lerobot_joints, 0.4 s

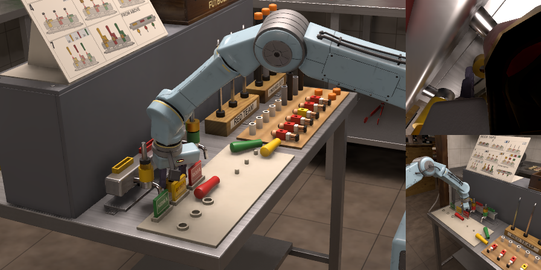R joints -14 66 -15 67 1 45 26, 740 53 25, 18 -8 -98, -61 -79 -4, 36. Torso joints 576. Base. Camera 8 1260 741, 42 -82 -39, -89 -44 -4
{"j1.pos": -13.6, "j2.pos": 66.0, "j3.pos": -15.3, "j4.pos": 67.4, "j5.pos": 0.7, "j6.pos": 44.7, "j7.pos": 25.6, "grip.pos": 50, "t1.pos": 576.0, "forward.pos": 0.0, "left.pos": 0.0, "turn_left.pos": 0.0}

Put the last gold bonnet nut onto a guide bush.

{"j1.pos": -13.7, "j2.pos": 65.5, "j3.pos": -15.3, "j4.pos": 67.6, "j5.pos": 0.6, "j6.pos": 45.0, "j7.pos": 25.5, "grip.pos": 36, "t1.pos": 576.1, "forward.pos": 0.0, "left.pos": 0.0, "turn_left.pos": 0.0}
